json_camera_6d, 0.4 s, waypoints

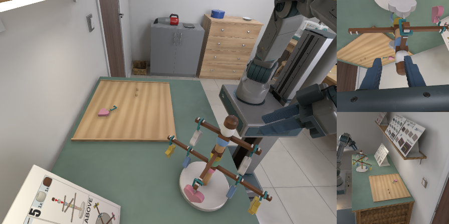R 231 28 389, -60 36 72, -51 52 -68, 36. Base. Camera 597, 8 -76 -64
{"arm": {"position": [0.231, 0.028, 0.389], "rotation": [0.618, 0.776, 0.129, -0.513, 0.521, -0.682], "gripper": 0.036}, "base": [0.000, 0.000, 0.000]}

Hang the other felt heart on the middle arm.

{"arm": {"position": [0.161, -0.074, 0.475], "rotation": [0.758, 0.602, 0.252, -0.229, 0.607, -0.761], "gripper": 0.036}, "base": [0.000, 0.000, -0.001]}
